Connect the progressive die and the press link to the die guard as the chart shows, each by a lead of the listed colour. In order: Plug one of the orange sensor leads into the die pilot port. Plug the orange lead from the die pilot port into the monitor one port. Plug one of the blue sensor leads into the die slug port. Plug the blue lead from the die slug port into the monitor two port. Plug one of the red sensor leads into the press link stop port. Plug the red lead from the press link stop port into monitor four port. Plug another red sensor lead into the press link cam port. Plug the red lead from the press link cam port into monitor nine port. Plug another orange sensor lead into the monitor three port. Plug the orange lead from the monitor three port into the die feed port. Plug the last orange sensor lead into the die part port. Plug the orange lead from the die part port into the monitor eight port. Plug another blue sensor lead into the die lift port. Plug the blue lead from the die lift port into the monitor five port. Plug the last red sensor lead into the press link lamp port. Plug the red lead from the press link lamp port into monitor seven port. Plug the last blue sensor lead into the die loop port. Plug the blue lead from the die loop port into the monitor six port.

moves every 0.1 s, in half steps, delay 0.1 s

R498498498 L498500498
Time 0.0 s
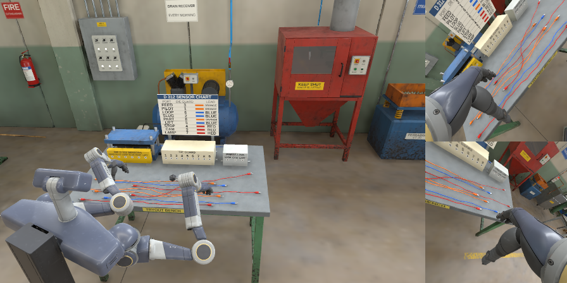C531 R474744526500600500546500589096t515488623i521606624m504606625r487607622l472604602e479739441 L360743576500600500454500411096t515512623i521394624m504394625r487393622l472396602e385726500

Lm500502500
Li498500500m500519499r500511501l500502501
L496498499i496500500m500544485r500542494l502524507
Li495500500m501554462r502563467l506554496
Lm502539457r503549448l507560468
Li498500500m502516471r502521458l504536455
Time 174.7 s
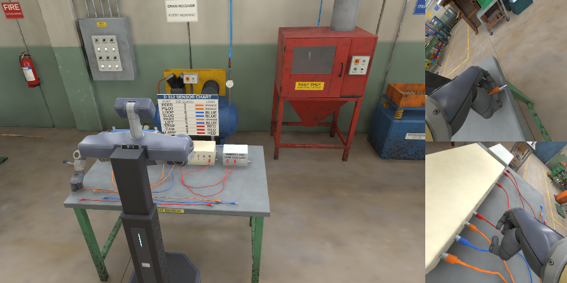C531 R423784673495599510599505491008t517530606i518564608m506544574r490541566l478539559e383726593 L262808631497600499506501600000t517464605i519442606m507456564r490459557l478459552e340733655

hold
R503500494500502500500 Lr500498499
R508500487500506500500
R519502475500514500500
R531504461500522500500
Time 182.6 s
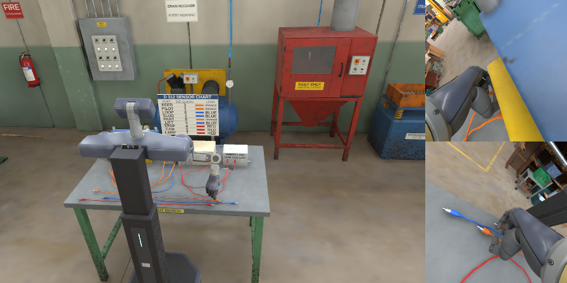C531 R498797591502600499476500403008t517530606i518564608m506544574r490541566l479539559e426744631 L301796700507600502599493492002t517465606i518442607m507455563r490457556l478458551e384720650

R585476517500494500500 Lt499502500i500498500
R594472519502494500500e587490529 L501496492t499503500i500497500
R598474525502494498500e588482526 L498488488t499503501
R599478527500494498500e587482518 L498476486t499502500i499498500
R599482527500494500500e586484511 L497462476500494500500t500501500m500501504r500501502l500501501
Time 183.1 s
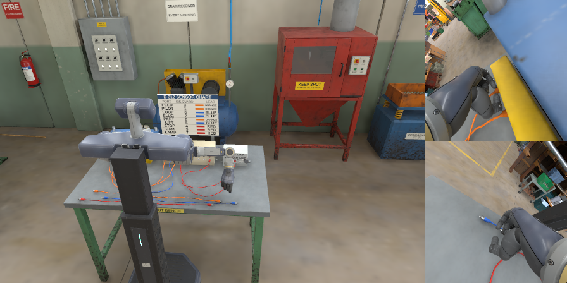C531 R524790597502600499481500402008t517530606i518564608m506544574r490541566l479539559e450741638 L301793698507600502599493492008t516469606i518438607m507455563r490457556l478458551e385718650

R599486527502492498500e587482504 L495452462500488500500t501501500i499498500m500502507r500502506l501502506
R600490527502492498500e585478501 L497464448500478502500t502501500i500499500m500501508r500501504l500501504
R599492527500494498500e586476494 L500482441498468502500i500499500m500500506r500503504l500501503
R590494526500496498500 L502492439498464502500m500499504r500502504l500500502
R576496522502496498500 L502496439498464500500m500500503
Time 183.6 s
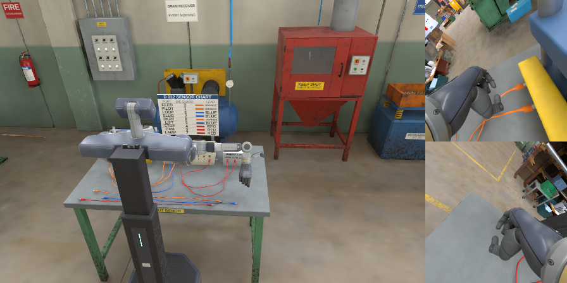C531 R551788605502600499486499401008t517530606i518564608m506544574r490541566l479539559e475735637 L301786685505600503599495516009t517470606i518436607m507457572r490461562l478461556e390716647

R552498515502496498500 L500500437498464500500l501500502e513506490
R530498510 L500502437498464500500r500500502e509506493
R511498505 L500506439498466500500r500499502l500500502e507510493
L500508439498466500500l500500502e503510495
R498498500502498500500 L500510439498464500500e505510495
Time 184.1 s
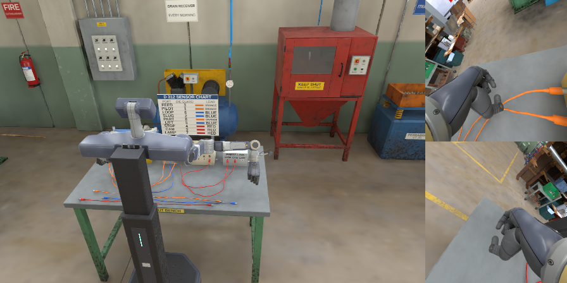C531 R560787607502600499488500401008t517530606i518564608m506544574r490541566l479539559e483733635 L302786670503600503589496545009t517470606i518436607m507457574r490460566l478461559e393718645

L502512439498464502500e500510498
L502514439498464500500
L500514439500466500500
L500516437500466500500
L502516437498464500500
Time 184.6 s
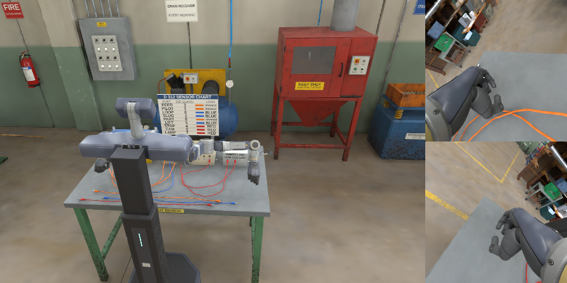C531 R560787608502600500489500401008t517530606i518564608m506544574r490541566l479539559e482733635 L302790653501600504569497573009t517470606i518436607m507457574r490460566l478461560e393720644

L500516439498464502500e489510506
L500516439498464500500e485504510
L502516439498464500500e483506510
L502516439498466500500e485510508
L500516439500466500500e481508511
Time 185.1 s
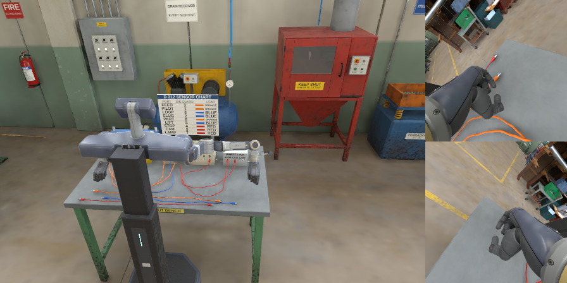C531 R560787608502600500489500401008t517530606i518564608m506544574r490541566l479539559e482733635 L303795635498600502537499593009t517470606i518436607m507457574r490460566l478461560e389724646

L500516441500466500500e478508513
L501514445498468500500e478506513
L502510453498472500500
R498498498 L500506468498482500500
L498504482500490500500
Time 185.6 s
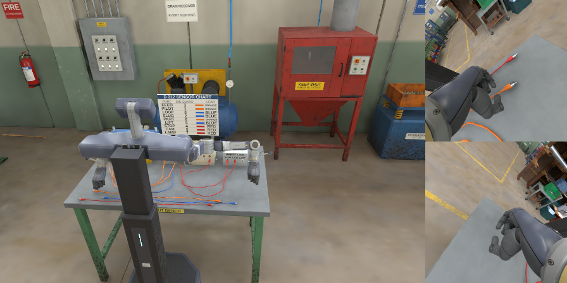C531 R560787608502600500489500401008t517530606i518564608m506544574r490541566l479539559e482733635 L304798622497600500511500599009t517470606i518436607m507457574r490460566l478461560e383725649

L499502490
L499502494500498500500
hold
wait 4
R496498499 L498502498
hold
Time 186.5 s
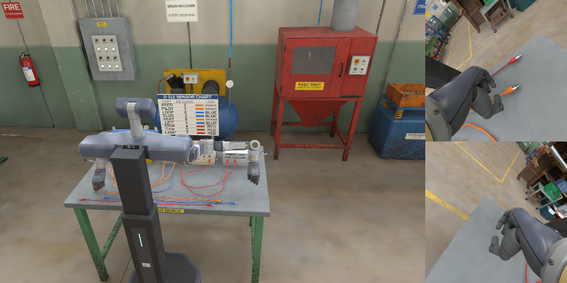C531 R560788608502600500489500401008t517530606i518564608m506544574r490541566l479539559e482733635 L304799620497600500508500600009t517470606i518436607m507457574r490460566l478461560e383726649

L498500498
hold
hold
L486510500500502500500
L476522499500506500500
L476530499500506500500
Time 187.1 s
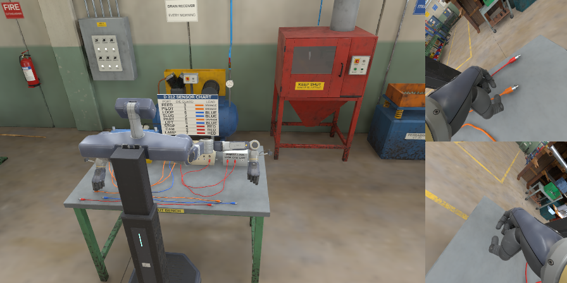C531 R559788608502600500489500401008t517530606i518564608m506544574r490541566l479539559e482733635 L302800621497600500509500600009t517470606i518436607m507457574r490460566l478461560e381728650

L480534501500506500500
L488534500e486518500
L495528497e492508501
L500514498e498502500
Lt500500501e500504498
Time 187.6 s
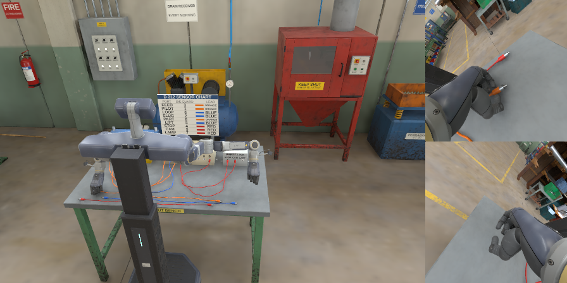C531 R559787608502600500489500401008t517530606i518564608m506544574r490541566l479539559e482733635 L298808621497600500513500599008t517470605i518437607m507457574r490460566l478461560e378732650

Lt500496501i500504501
hold
Lt500496501
Li500504501
Lt500500499i500502499
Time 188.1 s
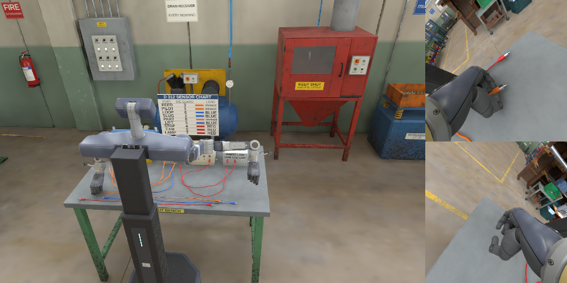C531 R560788608502600500489500401008t517530606i518564608m506544574r490541566l479539559e482733635 L298808621497600500513500599003t517466606i518440607m507457574r490460566l478461560e378732650

Lt501492495i502509495m500500498r500500497l501500498
Lt502485491i503514491m500500497
Lt502483491i503515492m500500497r500500497l501500497
L498504500i503516492m500500497r500500497
Lt502483491m500500497r500500497l501500498
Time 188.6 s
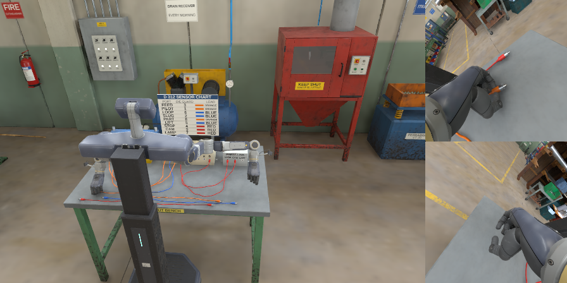C531 R559788608502600500489500401008t517530606i518564608m506544574r490541566l479539559e482733635 L298808621497600500513500599000t518464604i519442605m507457570r490460562l479460556e378732650

Lm500500497r500500497l500500498
Lm500500497r500500497l500500498
hold
L500498500m500500497r500499497l500499498
L500488500
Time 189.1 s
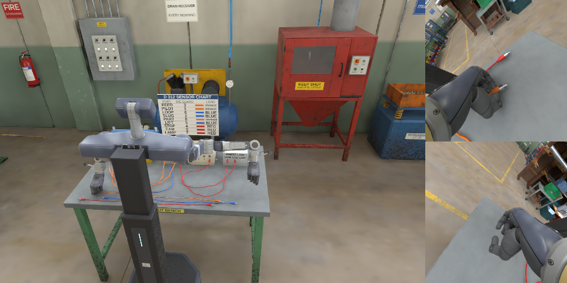C531 R559788608502600500489500401008t517530606i518564608m506544574r490541566l479539559e482733635 L299808621497600500513500599000t517464605i519442606m507457566r490460558l479460553e378732650

L500468500
L502444502500504500500m500499498r500499499l500499498
L514442510502514498500e532464496
L530460524502524498500e550464483
L537478533502532498500m500499499r499499499
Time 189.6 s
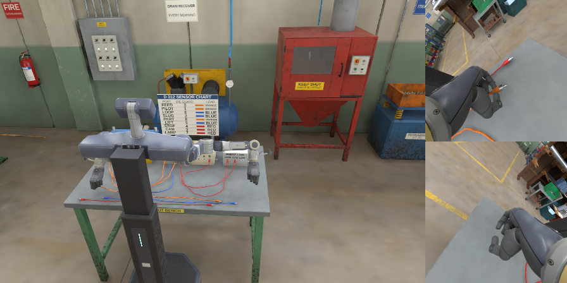C531 R559787608502600500489500401008t517530606i518564608m506544574r490541566l479539559e482733635 L301797623498600501520499598000t517464605i518442607m507456563r490458557l478459551e382727650

L539492535502534498500
L539498533502534498500
L539498535502534498500
L539498535502534498500e551486457
L539498535502534498500e545486458
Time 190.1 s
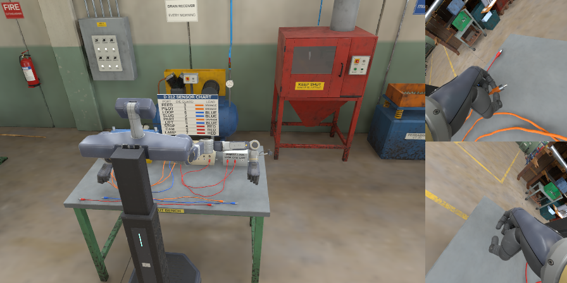C531 R559787608502600500489500401008t517530606i518564608m506544574r490541566l479539559e482733635 L314795634501600503554497584001t517464605i518442607m507455562r490458556l478459551e401721637

L539498535502534498500e540490456
L539498535502534498500e537490457
L537498535504536497500e533490457
L537498535504536497500e529488460
L539498535502534498500e525488462
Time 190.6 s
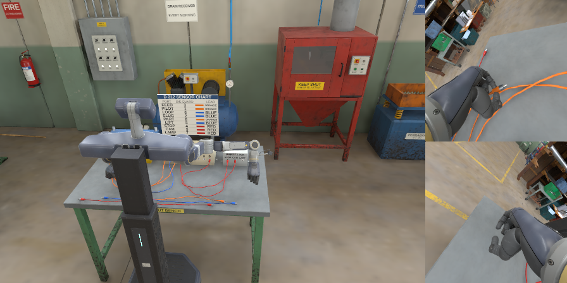C531 R559788608502600500489500401008t517530606i518564608m506544574r490541566l479539559e482733635 L325794645503600504579495562001t517464605i518442607m507455562r490458556l478459551e411718624

L539498537502534498500
L539498537502534498500
L539498535502534498500
L537498535504536497500
L539498535504536497500e511488474
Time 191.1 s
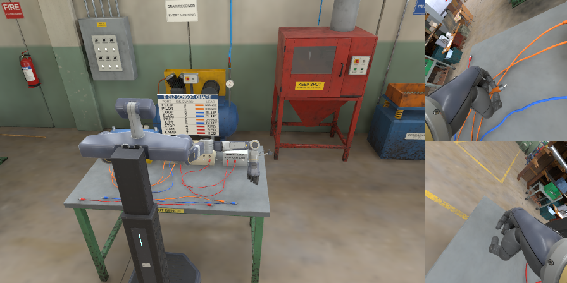C531 R559788608502600500489500401008t517530606i518564608m506544574r490541566l479539559e482733635 L337794655507600504594492532001t517464605i518442607m507455562r490458556l478459551e417716614

L539498535502534498500
L539498535502534498500
L535498534502532498500
L530498530502528498500
L523498521502522498500
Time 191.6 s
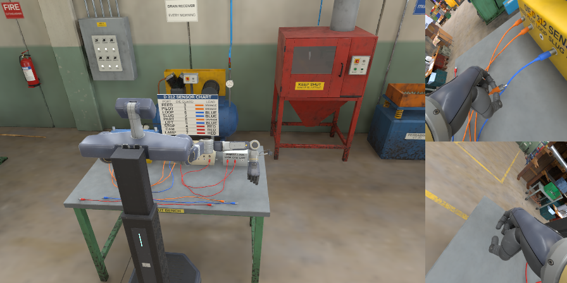C531 R559788608502600500489500401008t517530606i518564608m506544574r490541566l479539559e482733635 L348793665510600503600490502001t517464605i518442607m507455562r490458556l478459551e419714608

L514498512502514500500
L505498505502506500500
L500500502
L498500500500502498500
L498500500e499494506
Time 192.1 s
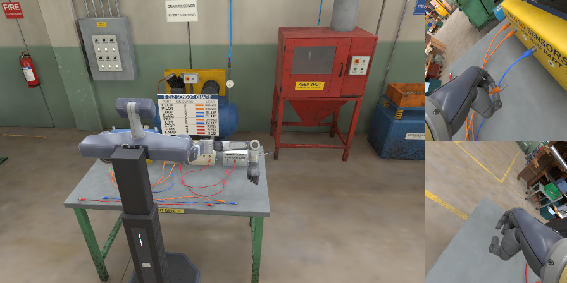C531 R559788608502600500489500401008t517530606i518564608m506544574r490541566l479539559e482733635 L350793667510599503599490494001t517464605i518442607m507455562r490458556l478459551e420714607

Lt503484491i503516489r500499500e501492504
hold
R498498498
hold
hold
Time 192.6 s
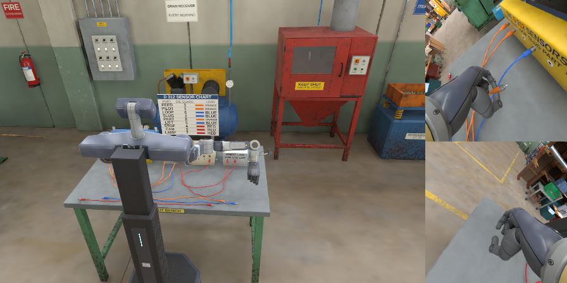C531 R559788608502600500489500401008t517530606i518564608m506544574r490541566l479539559e482734635 L350793667511599502599490494001t518464605i520442606m507455562r490457556l478459551e420713608

L500500512
L502500528500498500500
L503502550500496500500
L505506566500496500500e480518545
L505508566e478516545
